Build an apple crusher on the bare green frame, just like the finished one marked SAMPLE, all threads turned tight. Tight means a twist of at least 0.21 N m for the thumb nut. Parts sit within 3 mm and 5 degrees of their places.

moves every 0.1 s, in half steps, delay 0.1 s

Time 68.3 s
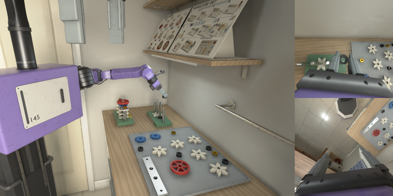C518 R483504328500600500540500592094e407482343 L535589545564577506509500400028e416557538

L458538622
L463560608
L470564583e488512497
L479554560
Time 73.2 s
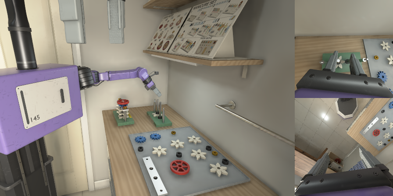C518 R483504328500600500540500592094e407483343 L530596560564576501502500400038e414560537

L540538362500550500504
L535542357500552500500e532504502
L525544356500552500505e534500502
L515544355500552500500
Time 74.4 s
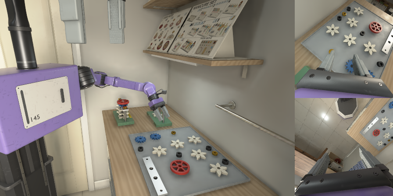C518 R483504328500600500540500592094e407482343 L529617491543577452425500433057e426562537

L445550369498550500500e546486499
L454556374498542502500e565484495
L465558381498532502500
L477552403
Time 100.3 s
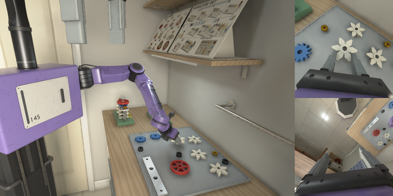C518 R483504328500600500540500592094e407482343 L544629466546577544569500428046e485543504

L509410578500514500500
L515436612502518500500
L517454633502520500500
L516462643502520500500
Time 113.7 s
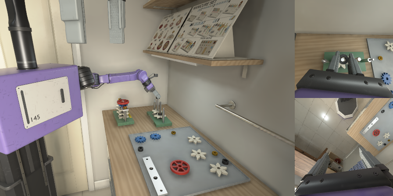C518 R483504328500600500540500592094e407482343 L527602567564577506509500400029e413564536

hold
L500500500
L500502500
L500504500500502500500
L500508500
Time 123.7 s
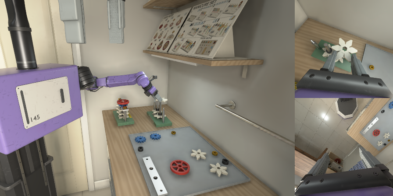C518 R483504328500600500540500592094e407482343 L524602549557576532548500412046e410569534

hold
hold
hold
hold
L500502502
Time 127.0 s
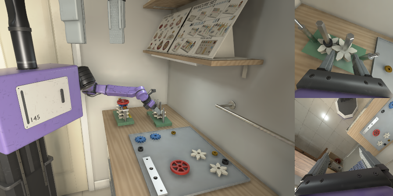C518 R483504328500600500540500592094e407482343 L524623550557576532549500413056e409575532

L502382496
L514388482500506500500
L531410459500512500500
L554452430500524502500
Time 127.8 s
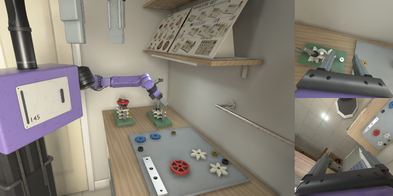C518 R483504328500600500540500592094e407482343 L538605531562576518527501404053e421567536

L580522382500552500497
L573524378498552498500
L561526374498552498497
L537530371498550498500
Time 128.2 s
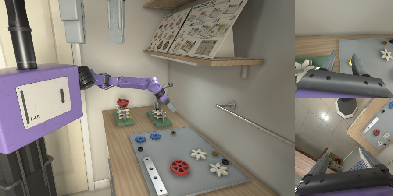C518 R483504328500600500540500592094e407482343 L551609512564576499498500400047e435563536

L509532372500550500496
L472534378500550500500
L438532388500550500497
L408532405498550500500
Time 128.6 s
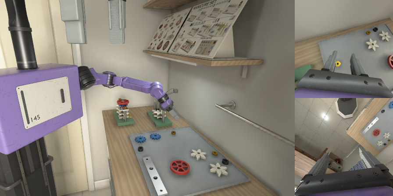C518 R483504328500600500540500592094e407482343 L549614492562577482471501404040e439561536

L387530418498550500497
L375526431498552500500
L368524440498552500500
L368524444500552500500
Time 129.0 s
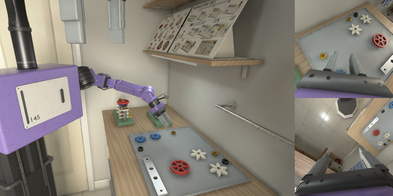C518 R483504328500600500540500592094e407482343 L530618480554576465445501417037e427565537

L366524444500552502500
L370530439500552502500
L375536431498550502500
L392546421498540502500
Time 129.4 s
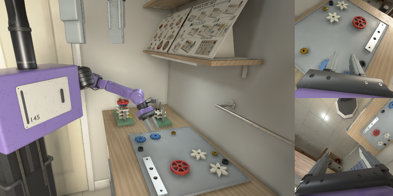C518 R483504328500600500540500592094e407482343 L509623470542577451424501436037e414564536

L411552415498530502500
L441548423500518500500
L463540437
L481524459
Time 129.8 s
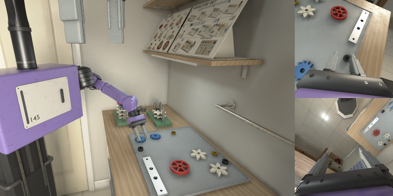C518 R483504328500600500540500592094e407482343 L498631457535577446416501446037e415564536

hold
hold
hold
hold
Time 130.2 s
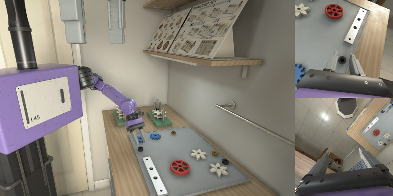C518 R483504328500600500540500592094e407482343 L496632455535577446415500447037e416565536

hold
L502520500
L502540500
L502550500
L500546500
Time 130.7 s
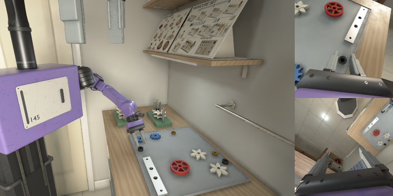C518 R483504328500600500540500592094e407482343 L497637455535577446415500447037e418566536

L500532502
hold
L500508500
hold
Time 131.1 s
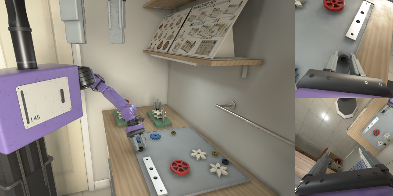C518 R483504328500600500540500592094e407482343 L497641455535577446415500447037e420567536

hold
L500500500500500502463
hold
hold
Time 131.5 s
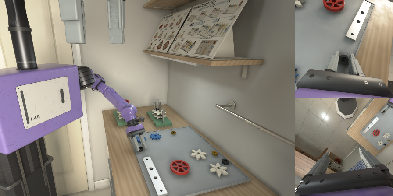C518 R483504328500600500540500592094e407482343 L497641455534577446415500447029e420567536

hold
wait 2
L500472500
L504442504
L520416522500494500500e466486502
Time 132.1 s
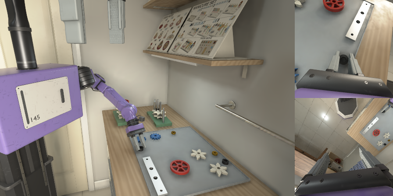C518 R483504328500600500540500592094e407482343 L497638455534577446415500447029e419566536

L539410545500488500500
L566420572500476500500
L584434592500464500500
L594444608500456500500
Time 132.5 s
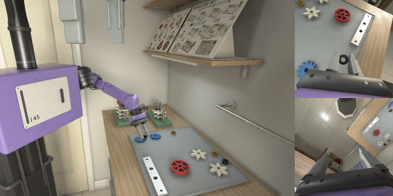C518 R483504328500600500540500592094e407482343 L505625464539577450422499438029e415564536

L596450614500450500500
L589448619500450498500
L578448624500450498500
L565446632500450498500
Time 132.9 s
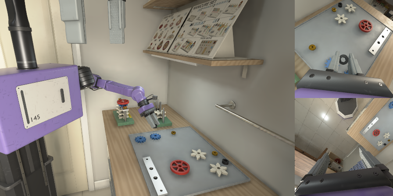C518 R483504328500600500540500592094e407482343 L520616483552577462441499419029e414566536

L551448637500448500500
L536448641502448500500
L524448644502448500500
L511448646502450500500
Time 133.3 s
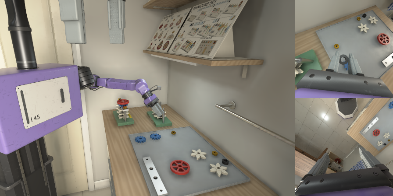C518 R483504328500600500540500592094e407482343 L527608506560577478467499406029e412566536

L503450649500450500500
L501458651500450500500
L503468651500452500500
L509484646502458500500
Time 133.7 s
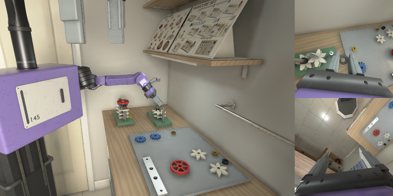C518 R483504328500600500540500592094e407482343 L528600530564577495494499400029e409565535

L516500637502468500500
L520512609502480500500
L519516581
L513514546
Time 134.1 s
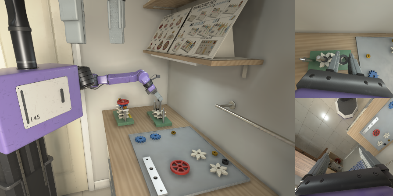C518 R483504328500600500540500592094e407482343 L531601550564577504508499400029e412565536

hold
hold
hold
hold
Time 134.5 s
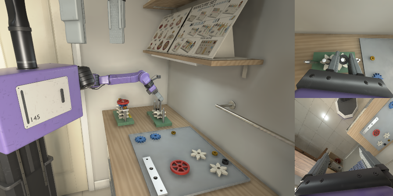C518 R483504328500600500540500592094e407482343 L531602553564577505509500400029e413565536

hold
L500502500
L500504502500498500500
L500508502
L500510502
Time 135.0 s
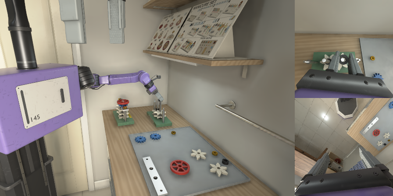C518 R483504328500600500540500592094e407482343 L531603553564577506509500400029e414565536

L500510500500498500500
L500510500
L500510500
L500512500
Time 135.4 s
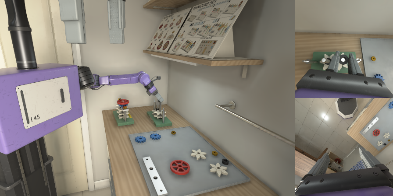C518 R483504328500600500540500592094e407482343 L531604553564577506510499401029e414566536

L500510500
hold
hold
hold
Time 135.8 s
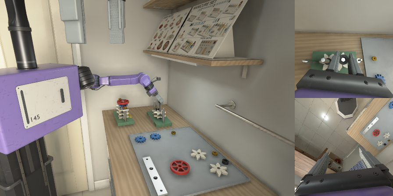C518 R483504328500600500540500592094e407482343 L531606553564577506510499401029e414566536

L500520500
L500542500
L500570500
L498582500
L498576500
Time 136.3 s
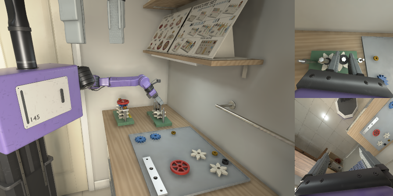C518 R483504328500600500540500592094e407482343 L532613553564577506510500401029e414568535

L498558500
L500536498
L498518498500500500510
L500506498500500500509
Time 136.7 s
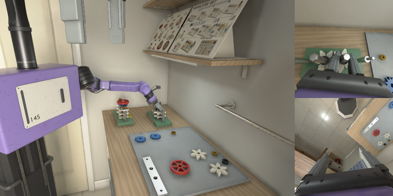C518 R483504328500600500540500592094e407482343 L531622553564577506510499401029e414571534

L500502500
hold
L500500500
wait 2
L498470500
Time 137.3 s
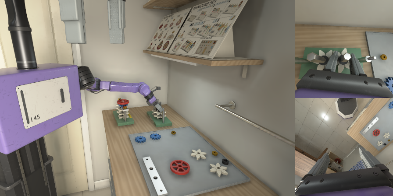C518 R483504328500600500540500592094e407482343 L531623553564577506510499401038e414571534

L500440500
L500398498
L501378492
L510378465500504500500
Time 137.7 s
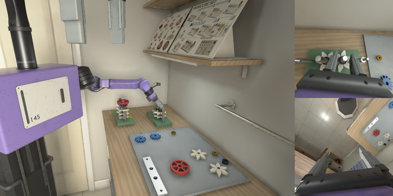C518 R483504328500600500540500592094e407482343 L531610553564577506510499401038e414567535

L522396434500508500500
L536426399500514500500
L545450376500516500500
L548468363500518500500
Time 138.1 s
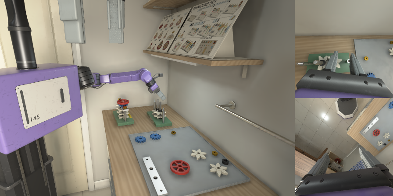C518 R483504328500600500540500592094e407482343 L536596540564577502504500400038e417563537

L547476358500520500506
L547486356500520500500
L545496356500520500505
L547512356500520500500
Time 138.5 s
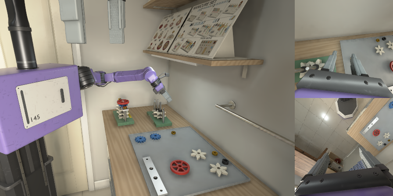C518 R483504328500600500540500592094e407482343 L544593516564577496494500400048e428560538

L547524356500520500505
L546538360500522500500
L544548362500522500504
L541558368498520500500
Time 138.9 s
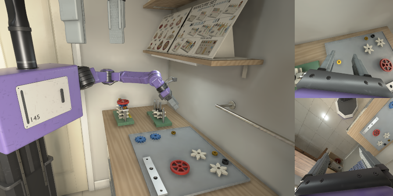C518 R483504328500600500540500592094e407482343 L552598493563577489482500402057e442555536

L541564370498520498500
L539570374498520498500
L539574376500520498500
L538582380500520500500
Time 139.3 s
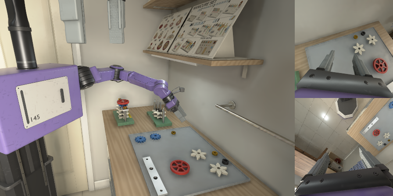C518 R483504328500600500540500592094e407482343 L558609472561577481471500404057e458548530

L535590385500520500500
L532596397500516500500e600488421
L529596409498512500500
L522584428
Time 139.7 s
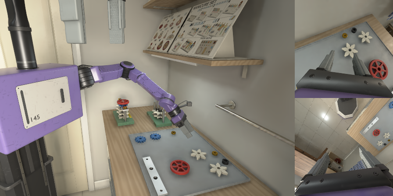C518 R483504328500600500540500592094e407482343 L564624455559577476462500407057e475544517

L516566448
L509540471
L504518486
hold
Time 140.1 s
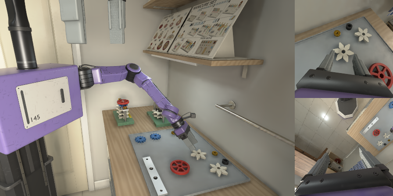C518 R483504328500600500540500592094e407482343 L566633448559577475461499408057e481546510

hold
hold
hold
L500520502
L500538502
